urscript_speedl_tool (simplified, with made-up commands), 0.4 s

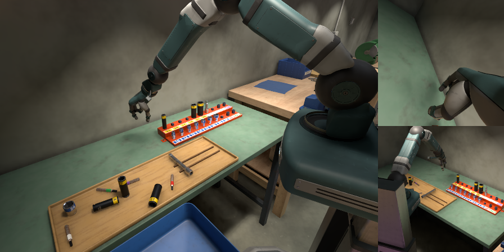R -218 402 793, 5 99 13, -93 0 38, 28, tips 15 17 125, 15 76 125, 6 44 74. Base. Camera 554, -1 49 87, 100 3 0

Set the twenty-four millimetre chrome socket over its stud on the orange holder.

speedl(in_tool([0.215, 0.063, -0.015, -0.03, 0.09, -0.21]), a=5)
rq_move(181)
set_thumb([0.000, 0.000, 0.000])
set_index([0.000, 0.000, 0.000])
set_middle([0.000, 0.000, 0.000])
set_base([0.000, 0.000, 0.000])
